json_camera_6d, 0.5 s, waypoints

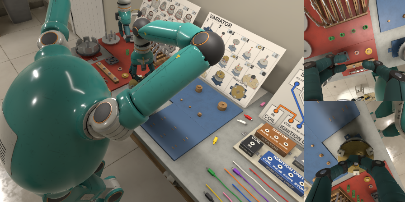R -42 -92 1014, -4 70 71, -99 8 -14, 0, tips 0 -11 142, 12 -4 139, -12 17 147. L -127 -302 1161, -3 71 71, 32 68 -66, 32, tips 0 25 130, 12 -24 131, -12 -24 131. Base. Camera 1644, 4 -70 -71
{"right": {"position": [-0.042, -0.092, 1.014], "rotation": [0.156, 0.708, -0.689, -0.987, 0.084, -0.137], "gripper": 0.000, "thumb": [0.000, -0.011, 0.142], "index": [0.012, -0.004, 0.139], "middle": [-0.012, 0.017, 0.147]}, "left": {"position": [-0.127, -0.302, 1.161], "rotation": [0.948, -0.202, 0.247, 0.317, 0.680, -0.661], "gripper": 0.032, "thumb": [0.000, 0.025, 0.130], "index": [0.012, -0.024, 0.131], "middle": [-0.012, -0.024, 0.131]}, "base": [0.000, 0.000, 0.000]}

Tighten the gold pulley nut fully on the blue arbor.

{"right": {"position": [-0.043, -0.090, 1.015], "rotation": [0.002, 0.713, -0.701, -0.999, -0.025, -0.028], "gripper": 0.000, "thumb": [0.000, 0.011, 0.130], "index": [0.012, -0.008, 0.137], "middle": [-0.012, -0.013, 0.133]}, "left": {"position": [-0.127, -0.302, 1.161], "rotation": [0.948, -0.202, 0.247, 0.317, 0.679, -0.662], "gripper": 0.032, "thumb": [0.000, 0.025, 0.130], "index": [0.012, -0.024, 0.131], "middle": [-0.012, -0.024, 0.131]}, "base": [0.000, 0.000, 0.000]}
